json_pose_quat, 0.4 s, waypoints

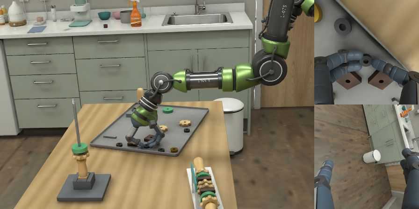R 496 -231 240, 83 -12 -54, 38 -58 72, 126, tips 0 -75 146, 12 74 147, -12 74 147. L 396 557 3, 0 0 -100, 39 92 0, 14, tips 0 17 128, 12 -14 130, -12 -15 130. Base. Camera -695 1393 675, 72 -59 -35, -65 -76 -6
{"right": {"position": [0.496, -0.231, 0.240], "rotation": [0.265, 0.792, 0.376, 0.401], "gripper": 0.126, "thumb": [0.000, -0.075, 0.146], "index": [0.012, 0.074, 0.147], "middle": [-0.012, 0.074, 0.147]}, "left": {"position": [0.396, 0.557, 0.003], "rotation": [0.001, -0.200, -0.980, -0.002], "gripper": 0.014, "thumb": [0.000, 0.017, 0.128], "index": [0.012, -0.014, 0.130], "middle": [-0.012, -0.015, 0.130]}, "base": [0.000, 0.000, 0.000]}

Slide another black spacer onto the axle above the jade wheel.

{"left": {"position": [0.396, 0.557, 0.016], "rotation": [0.002, -0.200, -0.980, 0.000], "gripper": 0.010, "thumb": [0.000, 0.015, 0.127], "middle": [-0.012, -0.013, 0.130]}}
